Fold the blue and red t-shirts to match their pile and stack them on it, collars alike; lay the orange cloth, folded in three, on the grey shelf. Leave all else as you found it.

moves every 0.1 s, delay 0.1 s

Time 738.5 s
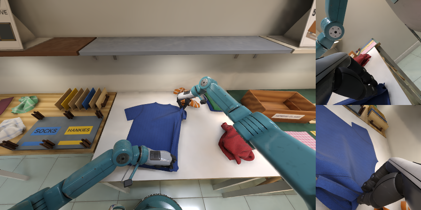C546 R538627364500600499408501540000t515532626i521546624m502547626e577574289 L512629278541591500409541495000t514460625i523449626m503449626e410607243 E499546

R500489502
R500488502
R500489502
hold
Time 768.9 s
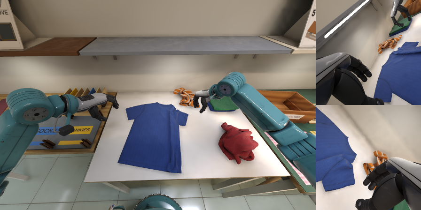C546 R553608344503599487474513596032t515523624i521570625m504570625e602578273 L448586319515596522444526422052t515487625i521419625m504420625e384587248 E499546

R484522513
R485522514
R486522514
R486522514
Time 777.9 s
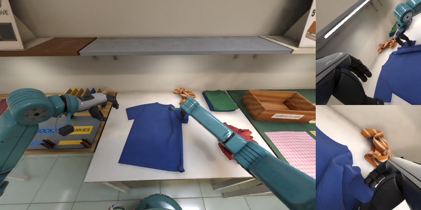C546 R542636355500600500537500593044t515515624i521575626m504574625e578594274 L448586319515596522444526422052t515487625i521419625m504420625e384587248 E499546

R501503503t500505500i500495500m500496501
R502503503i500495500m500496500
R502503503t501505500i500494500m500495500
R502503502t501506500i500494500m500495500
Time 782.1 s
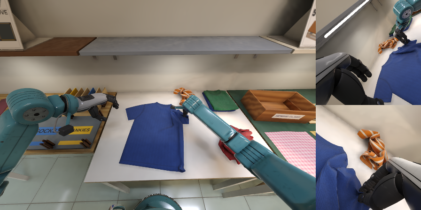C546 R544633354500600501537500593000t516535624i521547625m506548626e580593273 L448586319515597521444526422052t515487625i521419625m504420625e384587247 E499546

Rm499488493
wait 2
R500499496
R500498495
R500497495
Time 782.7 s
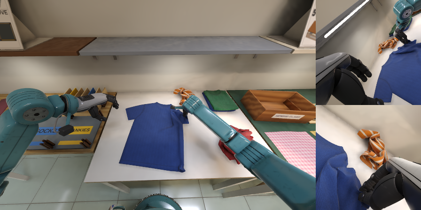C546 R544633354500600501537500593000t516536623i522548625m505547625e580593273 L448586319515597521444526422052t515487625i521419625m504420625e384587247 E499546

R500497494t502526488
hold
hold
R500497494
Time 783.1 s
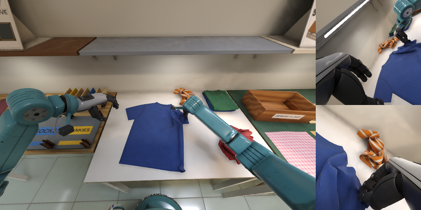C546 R544632353500600501537500593000t517537623i522550625m505547625e581593272 L448586319515597521444526422052t515487625i521419625m504420625e384586247 E499546

R500496492
hold
hold
hold
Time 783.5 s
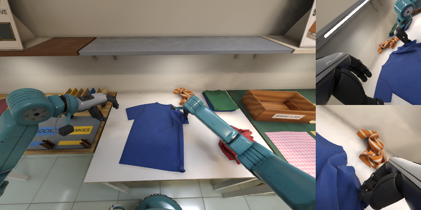C546 R544632352500600501537499593000t518539623i522551626m505547625e581594272 L448586319515597521444526422052t515487625i521419625m504420625e384586247 E499546

hold
R499498492
R499496491
R500496492
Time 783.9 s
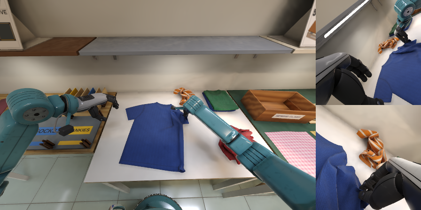C546 R544632352500600501537499593000t518540623i523553627m505547625e582594271 L448586319515597521444526422052t515487625i521419625m504420625e384586247 E499546

R500497493
Ri495472487
hold
hold
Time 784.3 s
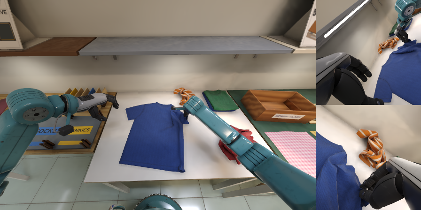C546 R544631351500600501537499593000t518542622i523555627m505546625e582594271 L448586319515597521444526422052t515487625i521419625m504420625e384586247 E499546

R499497494
R499496492
R500496492
hold
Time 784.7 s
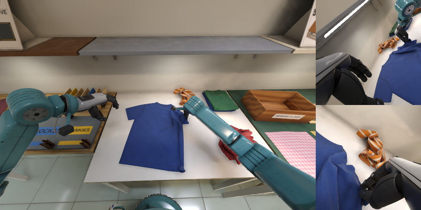C546 R544631350500600501537499593000t518542622i523556627m505546625e582594271 L448586319515597521444526422052t515487625i521419625m504420625e384586247 E499546

hold
R499496492
R499495491
Rt500519491
R500496493
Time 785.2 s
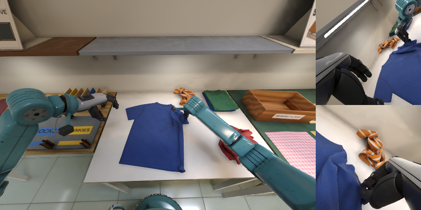C546 R544631349500600501537499593000t519544621i523556627m505546625e583594270 L448586319515597521444526422052t515487625i521419625m504420625e384586247 E499546

hold
hold
R501498497
R504499500
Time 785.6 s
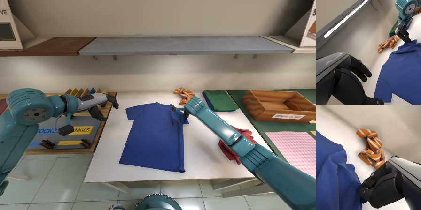C546 R545631350500600500537500593000t519544621i523556627m505546625e583594270 L448586319515597521444526422052t515487625i521419625m504420625e384586247 E499546

R506499504
R508500507
R509500509
R511500510
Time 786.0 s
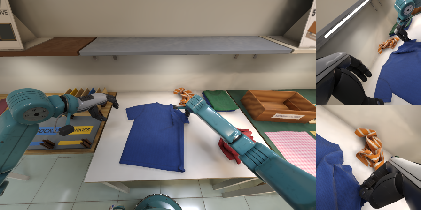C546 R548631353500600500537500593000t519543622i523554627m505544624e583593272 L448586319515596522444526422052t515487625i521419625m504420625e384587248 E499546

R511500511m500492495
R511500511
R510498512e503493506
R509499513t500520490e502492507
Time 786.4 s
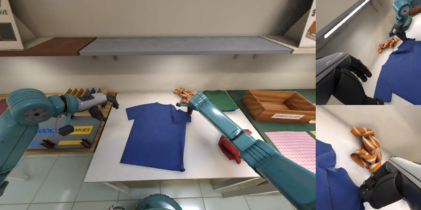C546 R552631358500600500537501593000t519542622i523552626m505543624e584591274 L448586319515596522444526422052t515487625i521419625m504420625e384587248 E499546

R508499514
R506499515
R504499516
R503499516
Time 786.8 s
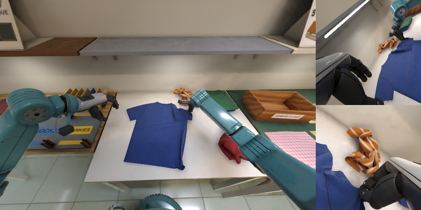C546 R554632364499600499537501593000t519542622i522552626m505543624e582588278 L448586319515596522444526422052t515487625i521419625m504420625e384587248 E499546

R503499514
R502498511
hold
hold
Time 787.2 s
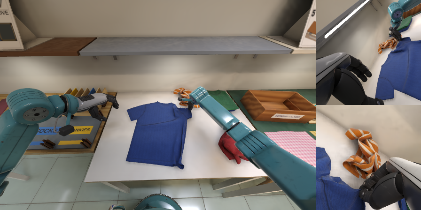C546 R554632367499600499537501593000t519541622i522551626m505543624e580587280 L448586319515596522444526422052t515487625i521419625m504420625e385587248 E499546

hold
R504497504
R506497505
R506497505
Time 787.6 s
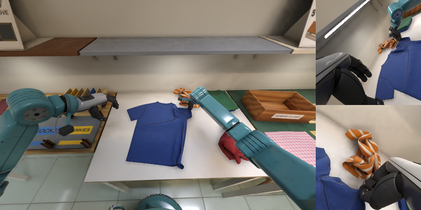C546 R555632367499600499536501593000t519541622i522551626m505542624e581587280 L448586319515596522444526422052t515487625i521419625m504420625e385587248 E499546

R506497504
R506496504
hold
R504497504
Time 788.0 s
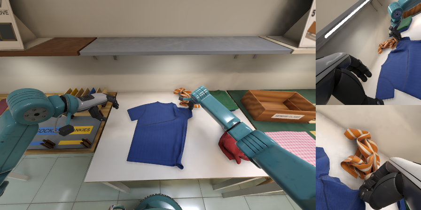C546 R556631368499600499536501593000t519540622i522550626m505542623e581587280 L448586319515596522444526422052t515487625i521419625m504420625e385587248 E499546

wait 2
R505497504
R506496505
R507496505
R508496505
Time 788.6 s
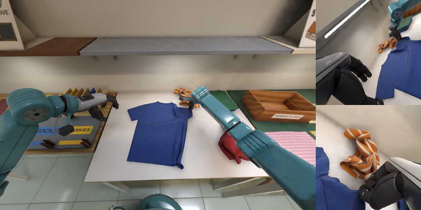C546 R556631368499600499536501593000t519540622i522550626m505542623e581586280 L448586319515596522444526422052t515487625i521419625m504420625e385587248 E499546

hold
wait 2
R507495505
R508495505
R509495505
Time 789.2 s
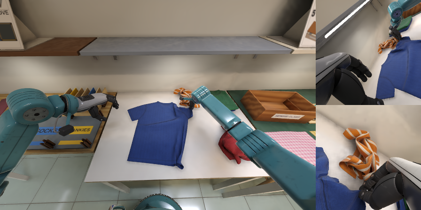C546 R557631368499600499536502593000t519539622i522550625m505542623e582586280 L448586319515596522444526422052t515487625i521419625m504420625e385587248 E499546

R510495505
hold
R509495505
hold
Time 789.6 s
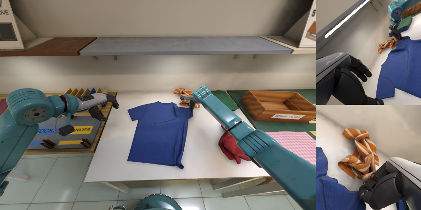C546 R558631368499600499536502593000t519538623i522549625m505542623e582586280 L448586319515596522444526422052t515487625i521419625m504420625e385587248 E499546

hold
R508495505
hold
R507492504
R506490503
R506489503
R506489503
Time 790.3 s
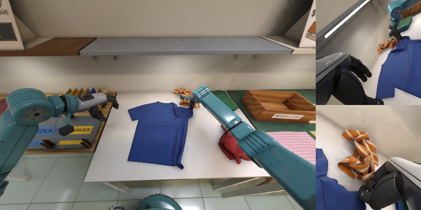C546 R557630368499600499536502593000t519538623i522549625m505542623e582586280 L448586319515596522444526422052t515487625i521419625m504420625e385587248 E499546

R507490504
hold
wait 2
R507492504
R506490504
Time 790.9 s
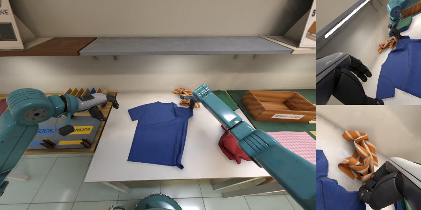C546 R557629367499600499536502593000t519538623i522548625m505541623e582586280 L448586319515596522444526422052t515487625i521419625m504420625e385587248 E499546

R505487503
R504486502
R504487502t500527488
R504489503
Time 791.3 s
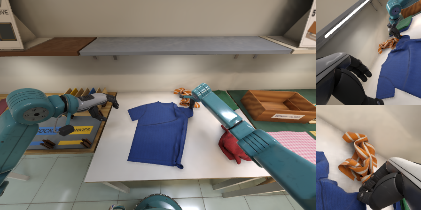C546 R556626367499600499536502593000t519535624i522547625m505540622e582586280 L448586319515596522444526422052t515487625i521419625m504420625e385587248 E499546

hold
hold
hold
R505491503
R504489503
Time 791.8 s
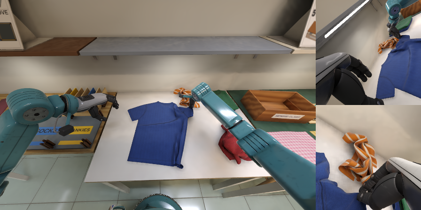C546 R555626367499600499536502593000t519535624i522547625m505540622e582585280 L448586319515596522444526422052t515487625i521419625m504420625e385587248 E499546

R502488502
R501487502
R501486502
R501486503
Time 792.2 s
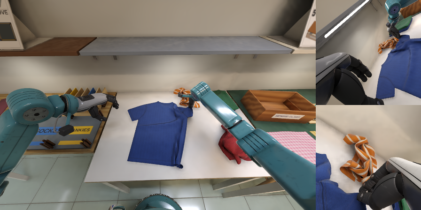C546 R553624366499600498536502593000t519535624i522547625m505540622e581585280 L448586319515596522444526422052t515487625i521419625m504420625e385587248 E499546

R502486503
R503487503
R504488503
hold
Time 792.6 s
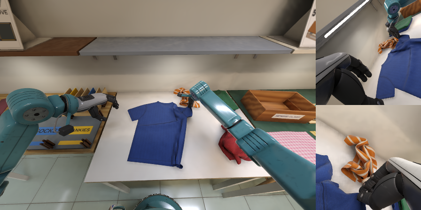C546 R552623366499600498536502593000t519535624i522547625m505540622e581585280 L448586319515596521444526422052t515487625i521419625m504420625e385587247 E499546

hold
R504488503
R502487503
R501486503
R500485502
R499485502
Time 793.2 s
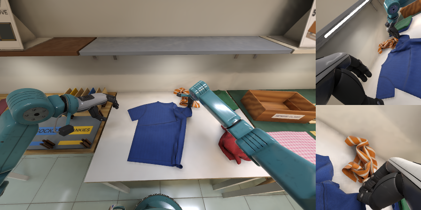C546 R551623365500600498536502593000t518535624i522547625m505540622e580585281 L448586319515596521444526422052t515487625i521419625m504420625e385586247 E499546

R499485502
R500485502
R501486502
R502487503t501529487
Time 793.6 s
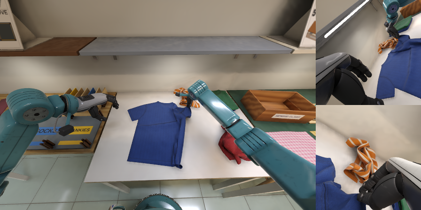C546 R550621365500600499537502593000t518535624i521546624m505540622e580585281 L448586319515596521444526422052t515487625i521419625m504420625e384586247 E499546

Ri497482490
Rt503525488m500498499
hold
Ri498485491m500502499
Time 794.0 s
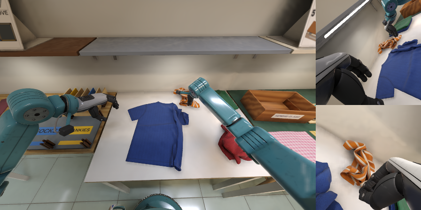C546 R550618366500600500537500593000t516538623i521545624m505539621e580584282 L448586319515596521444526422052t515487625i521419625m504420625e384587248 E499546

hold
R499500500
Rt501517493i499488494m500502501
R499500499500499500500t501512495i499491496m499504502
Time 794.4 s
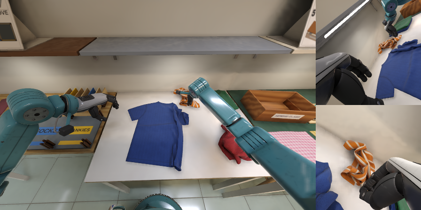C546 R550618366500600500537500593000t516540622i521548624m505542620e580584282 L448586319515596522444526422052t515487625i521419625m504420625e384587248 E499546

R498500498499496501500t500501499i501504500m499513504
R497502496498492502500t499487501i502516501m499523504
R495503495498490504500t498481502i502519501m499525504
R494503494498488505500t499483502i501518501
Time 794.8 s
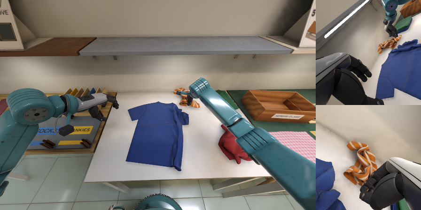C546 R549619365498600498529503596007t515535622i521556625m504558624e582585281 L448586319515596522444526422052t515487624i521419625m504420625e384587248 E499546

R493503494497487505500t500491501i501511501
R494504495497488505500i500505500
R494505495497488504500
R494505495497488504500t500501500
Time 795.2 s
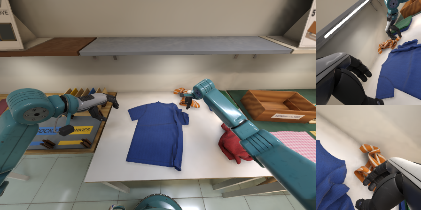C546 R546621362491599493511508599033t515522624i522571626m503570626e584585279 L448586319515596522444526422052t515487625i521419625m504420625e384587248 E499546

R494506495497489504500
R495506495498490504500i500499500m501500500e505499499
R495507496498491504500e505499499
R496508496498492503500
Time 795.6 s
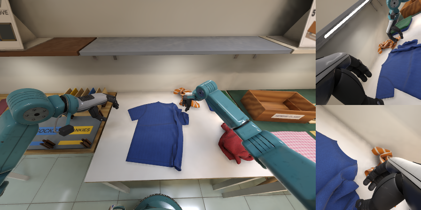C546 R543623360488598488494512599032t515523624i521571626m504570626e586585279 L448586319515596522444526422052t515487625i521419625m504420625e384587248 E499546

R496508497498493503500
R496509497499495502500
R497510498499497501500
R498510499
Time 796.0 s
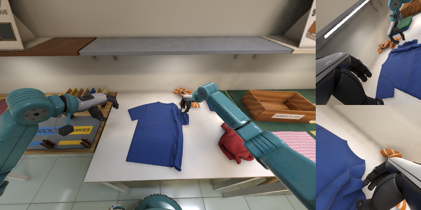C546 R541627358486598484485514598032t515523624i521570626m504570626e586586278 L448586319515596522444526422052t515487625i521419625m504420625e384587248 E499546

R498510500
R499511500
R500511500
R500510500
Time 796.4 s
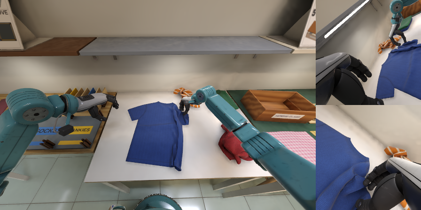C546 R541632358485598483484514598032t515523624i521570626m504570626e584587278 L448586319515596522444526422052t515487625i521419625m504420625e384587248 E499546

R500510500
R500509500
R500507500
R500507499m500501500
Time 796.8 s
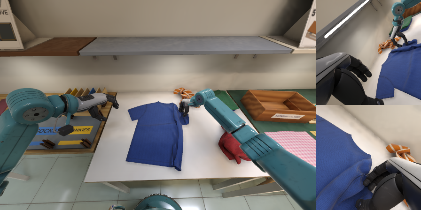C546 R541635359485598484484514598031t515523624i521569625m504569625e584588277 L448586319515596522444526422052t515487625i521419625m504420625e384587248 E499546

hold
R500506498499500500500m500502500
Ri500503500
hold
Rm499502500
R500505497
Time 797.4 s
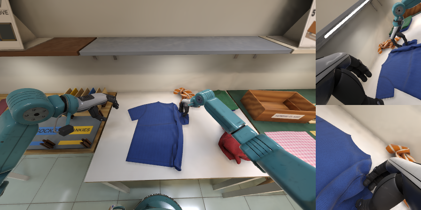C546 R541635359485598485484513598031t515523624i521568624m504569625e584588277 L448586319515596522444526422052t515487625i521419625m504420625e384587248 E499546

R499505496t501504499i500500501m500499500
R498505496t501508499i500496500m500497500
Rt501511498i500494499m501496499
R500506498
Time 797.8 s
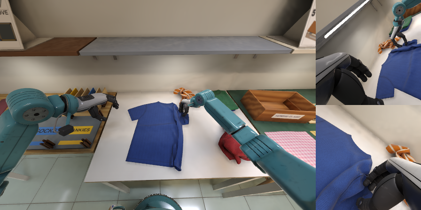C546 R540635358485598485484512598023t516529623i521567625m504568625e584588277 L448586319515596522444526422052t515487625i521419625m504420625e384587248 E499546

R501505499t500503500i500497500m500498500
R502504500t500498501i500500501
R502504501t499496501i500501501
R503504501
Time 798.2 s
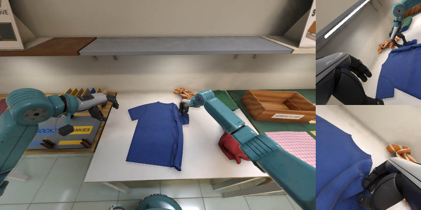C546 R541635359485598485484513598018t516531623i521563624m504565624e584588277 L448586319515596522444526422052t515487625i521419625m504420625e384587248 E499546

Rm500500501
R501503499t500498501
R500503498
R500503497i500503501
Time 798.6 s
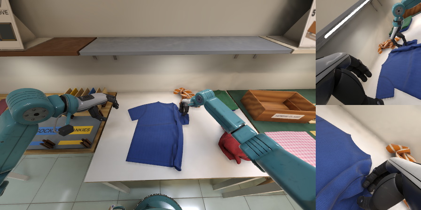C546 R541635359485598485484513598021t515528624i521563624m504565625e584588277 L448586319515596522444526422052t515487625i521419625m504420625e384587248 E499546

Ri500502501
hold
R500504498
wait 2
R500502498
R500499498
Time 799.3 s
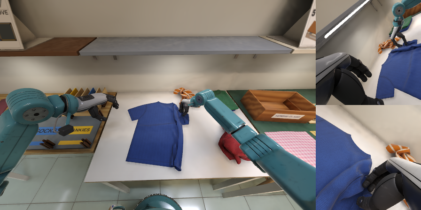C546 R541635359485598485484513598022t515528624i521564625m504566625e584588277 L448586319515596522444526422052t515487625i521419625m504420625e384587248 E499546

R500495498m500499500
R500492499
R500490500
R500490501t500498500i500503500m500503500
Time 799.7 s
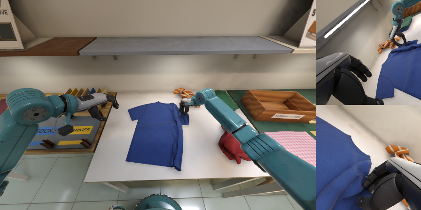C546 R541632358485598484484514598022t515528624i521565625m504565625e585587277 L448586319515596522444526422052t515487625i521419625m504420625e384586248 E499546

R500493504504500499500t500496500i500505500m500505500
R500496507508500498500t500496500
R500498508510500498500
R500499508510500497500
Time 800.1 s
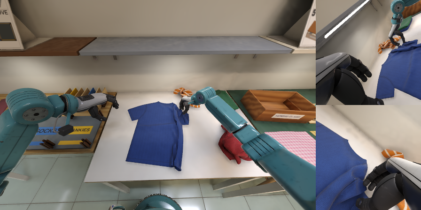C546 R541630361487599493484505599030t515524624i521570625m504570625e585588276 L448586319515596522444526422052t515487625i521419625m504420625e384587248 E499546

R500500508510500497500
R500500508510500497500
R500500508510500498500
R500500508510500498500
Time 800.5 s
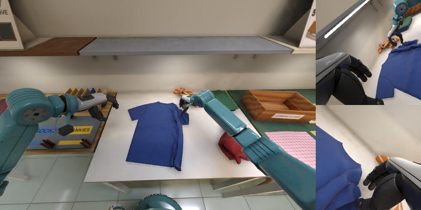C546 R541630365492599508484491598031t515524624i521570625m504570625e585590274 L448586319515596522444526422052t515487625i521419625m504420625e384587248 E499546

R500500508510501497500
R500501508510501497500
R500503506508500498500
R500505504506500499500
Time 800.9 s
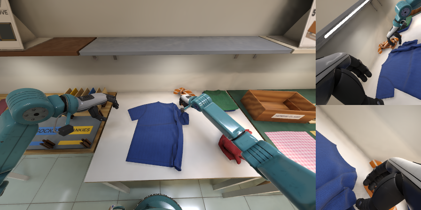C546 R541630369496598521484478596031t515524624i521570625m504570625e585592272 L448586319515596522444526422052t515487625i521419625m504420625e384587248 E499546

R500507502
R500510501
R500510500
R500510500
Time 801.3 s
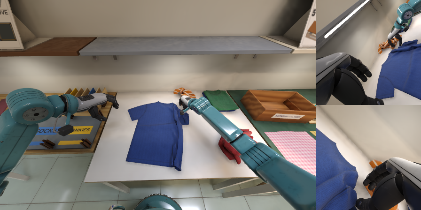C546 R541634369496597524484476596031t515524624i521570625m504570625e584593271 L448586319515596522444526422052t515487625i521419625m504420625e384587248 E499546

R500508500
R500506500
R500507500
Rt500499501
Rt500498501
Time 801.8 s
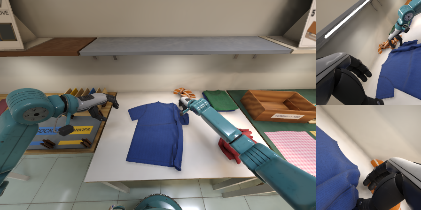C546 R541635370496597524484476596030t515525624i521570625m504570625e583594272 L448586319515596522444526422052t515487625i521419625m504420625e384587248 E499546

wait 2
R501507501t501498501
R502507502
R502507502
hold
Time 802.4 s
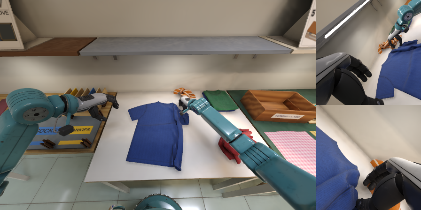C546 R542634370495597524484476596032t516523625i521570625m504570625e583593272 L448586319515596522444526422052t515487625i521419625m504420625e384587248 E499546

R500507499t500499500
R499507497
R498507496t500499500
R498506495
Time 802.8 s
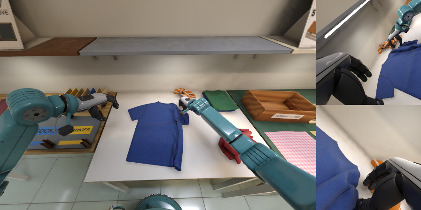C546 R541635369496597524484476596030t514525624i521570625m504570625e583594271 L448586319515596522444526422052t515487625i521419625m504420625e384587248 E499546

R498504494
R498502494t503495501
R498501494t503494501
R498500494
